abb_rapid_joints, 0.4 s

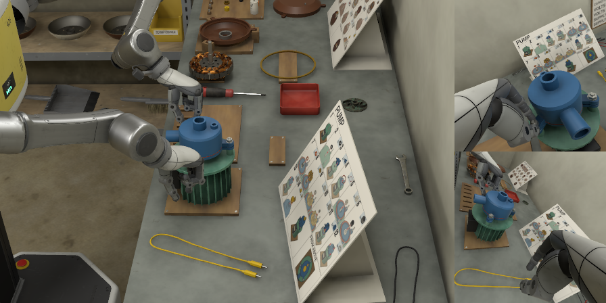R joints 94 90 -106 123 94 -29 4, 582 -328 225, 0 0 -100, 71 70 0, 9, tips 16 32 134, 17 69 136, 7 47 81, -11 44 71. L joints 87 47 -102 132 31 -73 128, 557 17 170, 5 -21 -98, -100 -5 -4, 1, tips 16 -38 134, 17 -63 136, 7 -48 70, -11 -45 62. Torso joints 726. Base. Camera 798 -1569 1246, -7 80 -59, 100 6 -4
T_ROB_R: MoveAbsJ [94.4,90.2,-105.8,123.2,93.6,-29.4,4.3], vmax, fine, tool0;
T_ROB_R: g_MoveTo 9.3;
T_ROB_R: Set_thumb [15.6,32.5,134.5];
T_ROB_R: Set_index [16.5,68.7,135.6];
T_ROB_R: Set_middle [7.1,47.4,80.6];
T_ROB_R: Set_ring [-11.0,43.7,71.0];
T_ROB_L: MoveAbsJ [86.9,46.8,-102.0,132.0,31.2,-73.2,127.6], vmax, fine, tool0;
T_ROB_L: g_MoveTo 1.0;
T_ROB_L: Set_thumb [16.5,-38.0,134.1];
T_ROB_L: Set_index [17.5,-62.6,136.1];
T_ROB_L: Set_middle [7.3,-47.9,70.3];
T_ROB_L: Set_ring [-11.4,-45.3,62.5];
Set_torso [726.0];
Set_base [0.0,0.0,0.0];

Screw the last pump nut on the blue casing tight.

T_ROB_R: MoveAbsJ [94.4,90.2,-105.8,123.2,93.6,-29.4,4.2], vmax, fine, tool0;
T_ROB_R: g_MoveTo 9.2;
T_ROB_R: Set_thumb [15.4,32.7,134.4];
T_ROB_R: Set_index [16.4,68.6,135.6];
T_ROB_R: Set_middle [7.1,47.4,80.7];
T_ROB_R: Set_ring [-11.0,43.9,70.5];
T_ROB_L: MoveAbsJ [86.7,46.7,-102.1,132.0,31.1,-72.9,127.5], vmax, fine, tool0;
T_ROB_L: g_MoveTo 4.4;
T_ROB_L: Set_thumb [16.3,-34.8,134.0];
T_ROB_L: Set_index [16.9,-64.6,135.3];
T_ROB_L: Set_middle [7.2,-47.8,70.5];
T_ROB_L: Set_ring [-11.5,-45.3,62.4];
